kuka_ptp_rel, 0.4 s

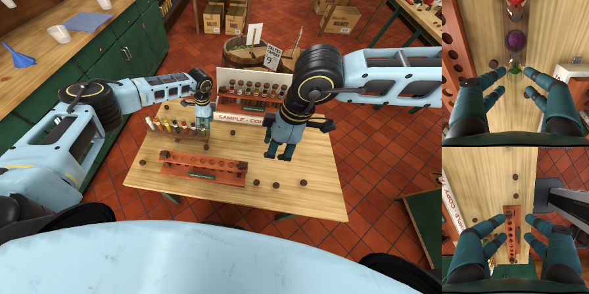R joints 118 40 -109 125 -73 78 81, 358 -100 312, 0 0 -100, -100 2 0, 30, tips 19 -23 131, 19 23 131, -19 23 131, -19 -23 131. L joints 77 26 -96 67 -96 74 43, 559 150 123, 0 -1 -100, 100 0 0, 26, tips 19 21 131, 19 -22 131, -19 -26 131, -19 26 131. Torso joints 802. Base. Head 9 59. Camera 121 11 685, 50 8 -86, 16 -99 0

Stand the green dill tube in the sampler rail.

R: GRIP(29.6)
L: PTP_REL {A1 -0.01, A2 -0.04, A3 0.00, A4 -0.07, A5 0.01, A6 0.00, A7 -0.04}
L: GRIP(6.9)
L: SET_thumb({thumb_x 0.0, thumb_y -1.7, thumb_z -0.7})
L: SET_index({index_x 0.0, index_y 7.0, index_z -0.4})
